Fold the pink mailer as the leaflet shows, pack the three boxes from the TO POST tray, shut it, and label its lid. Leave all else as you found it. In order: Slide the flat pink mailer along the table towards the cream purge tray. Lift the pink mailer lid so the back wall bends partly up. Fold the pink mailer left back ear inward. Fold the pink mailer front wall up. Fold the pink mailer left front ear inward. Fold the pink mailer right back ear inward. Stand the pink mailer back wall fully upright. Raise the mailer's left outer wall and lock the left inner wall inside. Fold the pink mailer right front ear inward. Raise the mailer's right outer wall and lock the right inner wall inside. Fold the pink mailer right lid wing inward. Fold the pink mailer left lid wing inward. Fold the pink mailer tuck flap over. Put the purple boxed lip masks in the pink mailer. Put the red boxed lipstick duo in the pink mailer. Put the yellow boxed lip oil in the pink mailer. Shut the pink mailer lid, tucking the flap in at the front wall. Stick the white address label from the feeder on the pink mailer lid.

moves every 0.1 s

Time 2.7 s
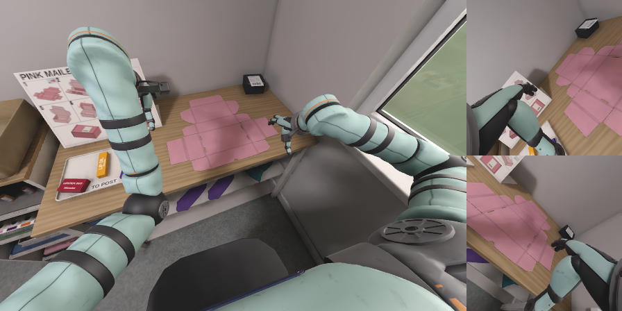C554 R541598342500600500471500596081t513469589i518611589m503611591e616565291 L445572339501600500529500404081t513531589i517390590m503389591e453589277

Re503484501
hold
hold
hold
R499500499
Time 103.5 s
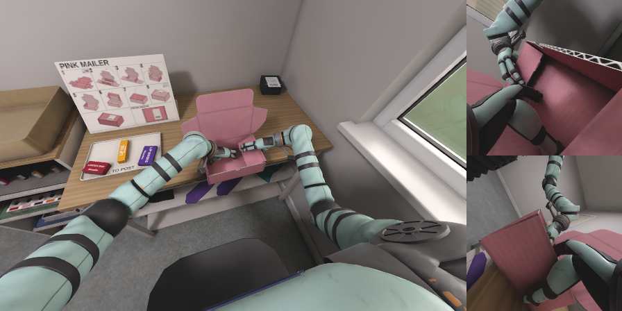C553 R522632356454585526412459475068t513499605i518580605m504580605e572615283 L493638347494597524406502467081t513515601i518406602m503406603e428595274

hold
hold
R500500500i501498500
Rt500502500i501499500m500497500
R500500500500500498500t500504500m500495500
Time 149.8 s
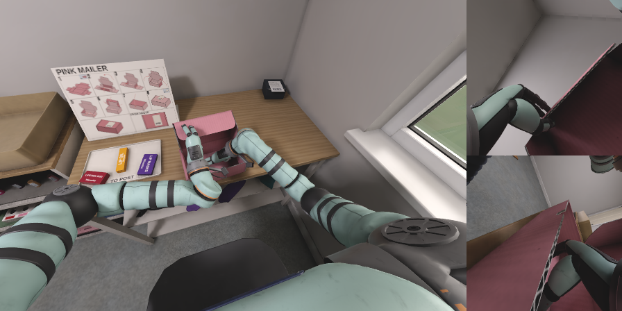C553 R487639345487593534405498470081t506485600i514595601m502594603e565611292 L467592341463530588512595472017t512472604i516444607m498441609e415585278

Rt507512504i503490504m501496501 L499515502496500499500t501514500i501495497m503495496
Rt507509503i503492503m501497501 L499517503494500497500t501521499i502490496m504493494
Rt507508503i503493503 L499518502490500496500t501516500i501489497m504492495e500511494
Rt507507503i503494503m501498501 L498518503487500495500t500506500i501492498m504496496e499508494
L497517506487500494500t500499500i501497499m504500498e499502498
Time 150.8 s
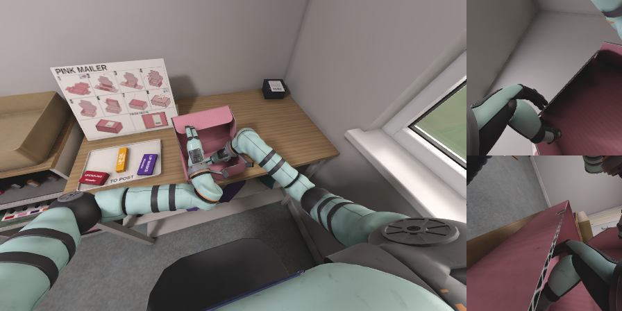C553 R487639345487593534405498470081t506485600i514595601m503594603e566611292 L468595341463533587513594469044t513489604i518431605m506432604e416588275

L498476505m500502502
Rt507501501 L498478499502500501500e495490505
Rt507504502i503495502m501499501 L500484485501500500500m499501501e495498499
Rt506508503i503493503m501497501 L500490483e496503496
Rt506510504i503491504m501496501 L499496492m499500500
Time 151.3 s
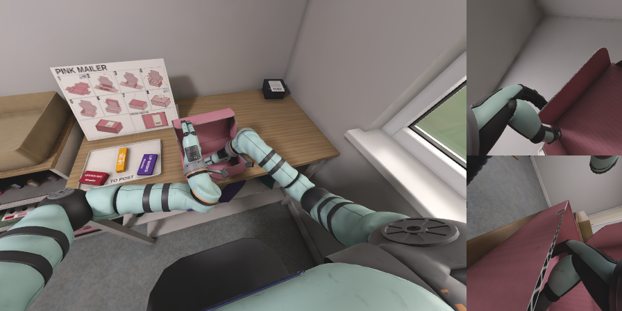C553 R487639345487593534405498470081t506485600i515596600m503594603e566611292 L467586336463531588512595472043t513489604i518433605m506433606e414586276

Rt506511504 Lm498499499
L500500500
Rt506509503i503492503m501497501 Lm498500500
Rt506507503i503494503m501498501
R501504501t506506503i502495502m501499501 L497498496496501499500t500506500i500494500m500494500
R501495501t506502501i502498500m501501499 L492496488489502497500t500512500i500489500m500489500
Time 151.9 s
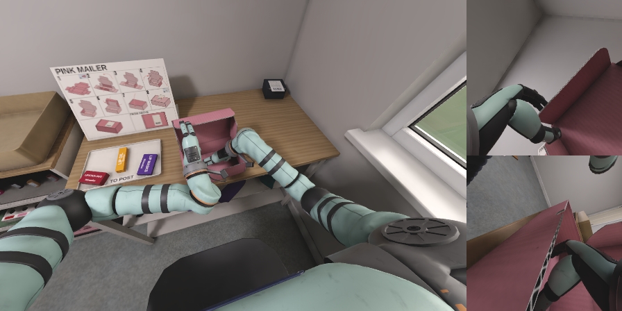C553 R487639345487593534405498470081t507486601i515595601m503594603e566611292 L467586335464533587512594470045t513489604i518432605m503432605e412586275

R503481498t506497499i502501499m500503498 L489494482484502495500t500513500i500488500m500488500
R506463493t503494497i502504497m500505497 L488494479483503495500
R512453489500501502500t501494497i501504498e514490508 L487495478483503495500t500504500m500496500e483500488
R517454488499502504500i501502499m500502499e518492504 L486496480483502495500e484500488
R522464490498504508500 L485499484483502495500
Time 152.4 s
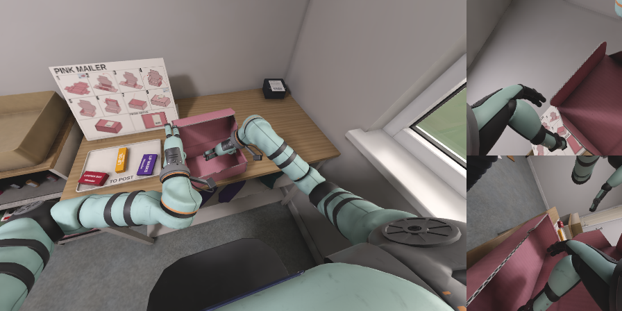C553 R492620341486593534404496471081t512482599i517597599m503598600e573607294 L461585323473562574518578440070t513502604i518420605m503420605e403587267

R526478493498506512500 L483502487483503495500
R528488494497508514500 L482504489483503495500
R528493494497508515500 L481505490483502495500e481495486
R528494495497508515500 L480505490483502495500e479491486
R527494495497508515500 L479505490483503495500e478488485
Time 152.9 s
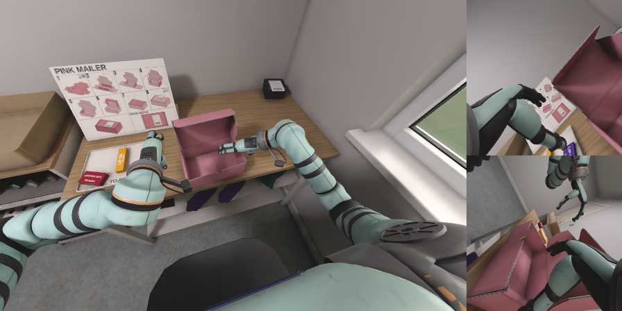C553 R506613338466588532406469486081t512481598i518598599m503598600e586611280 L451588317484585550521552417070t513502604i518420605m503419605e393585259

R527495495498508515500 L479506490482503495500e478486485
R527496495498508515500 L479507491482502495500e479484485
R527496495498508515500 L480506491483502495500
R527498495497508515500 L480506490483503495500
R526501495497508515500e496509467 L483506494486506497500
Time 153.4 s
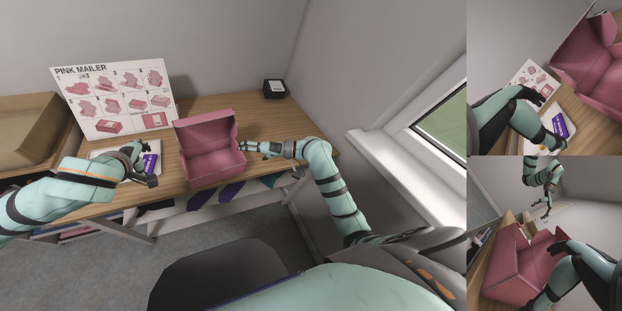C553 R521611336447577535418443502081t512481598i518598599m503598600e591615261 L440593311496598520519520404070t513502604i518420605m503419605e381577249

R526503495498508515500 L488507501493512500500
R526505496498508515500 L492507505499517502500
R526508497498508515500 L494507506500518503500
R525509497498508515500 L494507507500517503500
R525510497497508515500 L494507507500518503500
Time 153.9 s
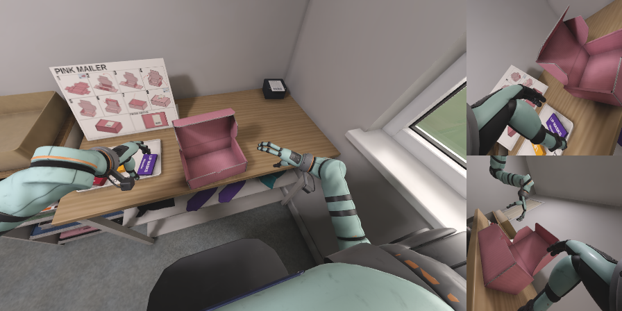C553 R535614334432561541440422516081t512481598i518598599m503598600e587619245 L435597313497599514490514401070t513502604i518420605m503419605e376576240

R525510497497508514500 L493506507500518503500
R525510496498508514500 L493506506501518503500
R520507497499506511500 L494507506501518503500
R509503498499503505500 L494507507500518502500
L494507507500517502500
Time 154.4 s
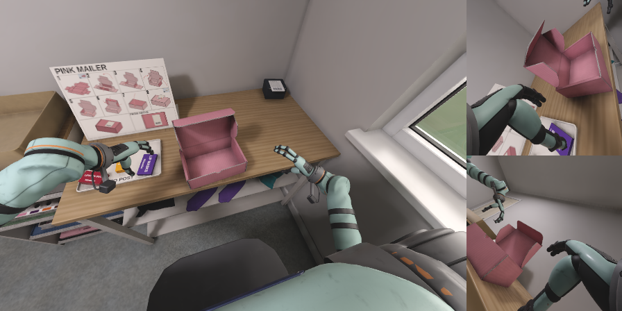C553 R546618333426547547460412525081t512481598i518598599m503598600e582620238 L431602318497599516456513411070t513502604i518420605m503419605e374574236

R500499500500500500500 L494506506500517503500
L493506506500518503500
L493506507500518503500
L494506507500518503500
L494507506500518503500
